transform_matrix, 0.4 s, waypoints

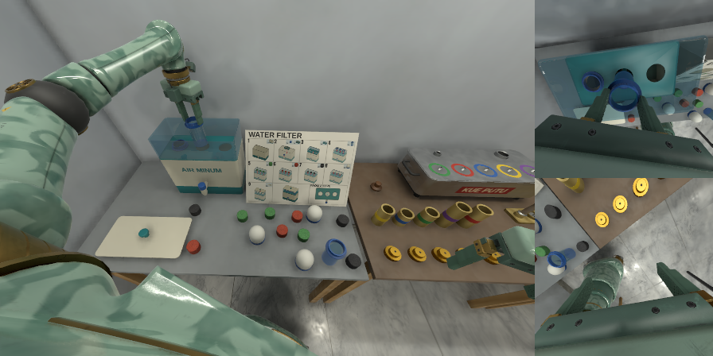R 385 -318 270, 0 0 -100, 0 -100 0, 110. L 540 489 324, 1 -1 -100, 3 -100 1, 49. Base. Head 24 48. Camera 136 32 640, 61 27 -74, 41 -91 0
right matrix: 1.000 0.000 -0.001 0.385 0.000 -1.000 0.000 -0.318 -0.001 0.000 -1.000 0.270; gripper: 0.110
left matrix: 1.000 0.026 0.006 0.540 0.026 -1.000 -0.005 0.489 0.006 0.005 -1.000 0.324; gripper: 0.049
base: 0.000 0.000 0.000
head: 0.417 0.837

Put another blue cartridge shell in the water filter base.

right matrix: 1.000 0.000 -0.001 0.385 0.000 -1.000 -0.001 -0.318 -0.001 0.001 -1.000 0.270
left matrix: 1.000 0.026 0.016 0.542 0.026 -1.000 -0.009 0.488 0.016 0.010 -1.000 0.275; gripper: 0.039
